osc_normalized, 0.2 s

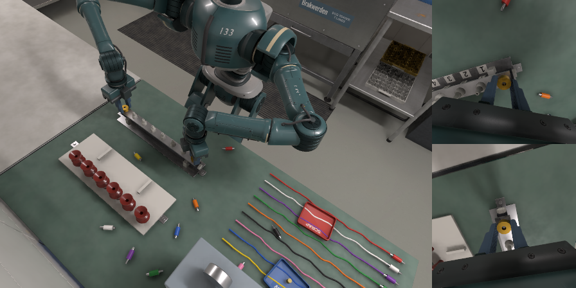R 419 -164 69, 0 0 -100, -100 -1 0, 27. L 415 184 69, 0 0 -100, 48 87 0, 27. Base. Camera 780 478 834, -49 -29 -82, -61 78 9

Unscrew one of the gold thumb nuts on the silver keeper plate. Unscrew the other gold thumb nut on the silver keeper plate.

[0.000, 0.000, 0.000, 0.000, -0.001, 0.039, 1.00, 0.002, 0.004, 0.000, 0.002, 0.000, 0.040, 1.00, 0.000, 0.000, 0.000]
